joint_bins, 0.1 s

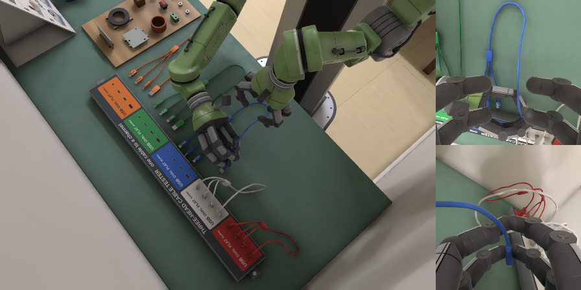R joints -6 -15 39 51 111 -70 -32, 528 63 72, 42 90 -10, 75 -28 60, 0, tips 19 -3 144, 18 6 145, -18 8 146, -18 -8 146. L joints -20 -30 70 83 122 154 43, 412 48 152, 8 -16 -98, 9 99 -15, 32, tips 18 24 130, 18 -24 131, -18 -24 131, -18 24 131. Torso joints 728. Base. Camera 829 185 980, -32 -17 -93, -61 79 6

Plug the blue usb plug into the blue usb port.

132 130 124 130 129 121 133 0 128 128 128 128 128 128 128 128 128 128 128 128 118 129 127 116 136 112 146 65 128 128 128 128 128 128 128 128 128 128 128 128 128 128 128 128
